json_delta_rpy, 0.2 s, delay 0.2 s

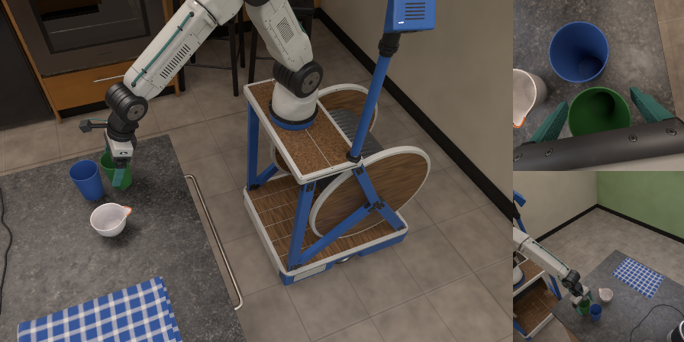R 887 138 68, 38 2 -92, 5 -100 0, 100. Camera 816 959 938, -26 -59 -77, -93 38 3

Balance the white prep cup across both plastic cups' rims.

{"arm": {"position": {"x": 0.1, "y": 10.7, "z": 42.4}, "rotation": {"roll": -0.1, "pitch": 0.1, "yaw": 1.2}}}
